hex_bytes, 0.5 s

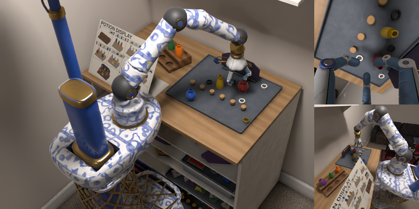R 277 1291 1415, 0 100 1, 61 -1 79, 35, tips 0 -26 133, 22 13 133, -22 13 132. Base. Camera 1409, -5 71 70, 100 7 0

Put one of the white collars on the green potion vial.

5B17C0C0181F7F979FC0F800800800800800800800800800800800800
